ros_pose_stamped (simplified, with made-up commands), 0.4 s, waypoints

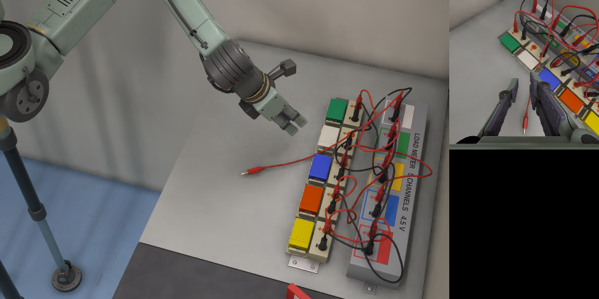R 772 12 113, 53 20 -82, 44 -90 6, 22. Base. Camera 621 -873 1084, 1 64 -77, 100 -2 -1
pose: {position: {x: 0.7721, y: 0.0120, z: 0.1132}, orientation: {x: -0.928, y: -0.225, z: -0.294, w: 0.038}}
gripper: {position: 0.0218}
base: {forward: 0.0000, left: 0.0000, turn_left: 0.000}

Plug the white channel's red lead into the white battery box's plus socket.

pose: {position: {x: 0.7349, y: -0.0171, z: 0.0812}, orientation: {x: -0.981, y: -0.175, z: -0.078, w: 0.015}}
base: {forward: 0.0001, left: 0.0000, turn_left: 0.000}
